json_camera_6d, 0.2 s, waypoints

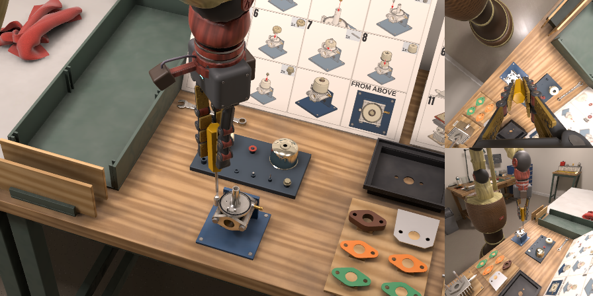R -6 2 1080, -1 70 72, -44 -65 62, 21. Base. Camera 947, 2 -70 -71
{"arm": {"position": [-0.006, 0.002, 1.080], "rotation": [-0.896, 0.310, -0.319, -0.445, -0.646, 0.621], "gripper": 0.021}, "base": [0.000, 0.000, 0.000]}

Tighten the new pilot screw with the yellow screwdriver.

{"arm": {"position": [-0.007, 0.001, 1.080], "rotation": [-0.535, 0.599, -0.595, -0.845, -0.388, 0.369], "gripper": 0.012}, "base": [0.000, 0.000, 0.000]}
